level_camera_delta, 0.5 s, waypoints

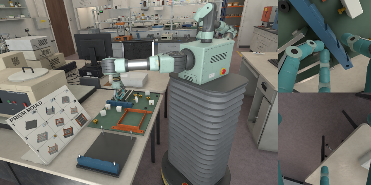R 491 319 1374, 0 100 0, -98 0 22, 142, tips 0 -82 147, 71 41 147, -71 41 147. L -194 608 1152, 0 100 0, -36 0 -93, 23, tips 0 39 146, 9 -5 147, -8 -5 146. Base. Camera 692, -3 44 90, 100 6 0

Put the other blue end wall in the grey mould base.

R500500499500500500500 L501503513500491500501t500500500i500500500m500500500 B500500500
